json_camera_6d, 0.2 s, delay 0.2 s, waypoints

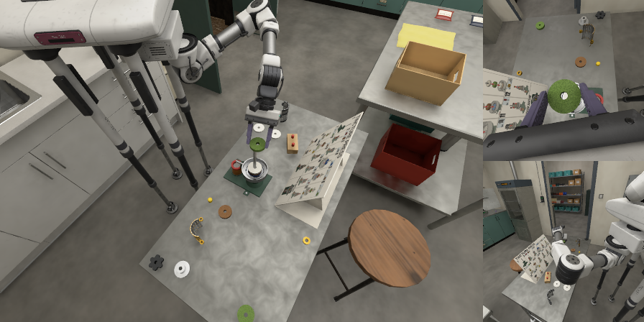R 58 -66 810, -15 92 35, -95 -23 20, 57. Base. Camera 928, -5 -54 -84
{"arm": {"position": [0.058, -0.066, 0.810], "rotation": [-0.265, 0.303, -0.915, -0.952, -0.230, 0.200], "gripper": 0.057}, "base": [0.000, 0.000, 0.000]}

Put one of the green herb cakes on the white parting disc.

{"arm": {"position": [0.049, -0.053, 0.821], "rotation": [-0.265, 0.294, -0.918, -0.952, -0.230, 0.201], "gripper": 0.048}, "base": [-0.001, 0.000, 0.000]}
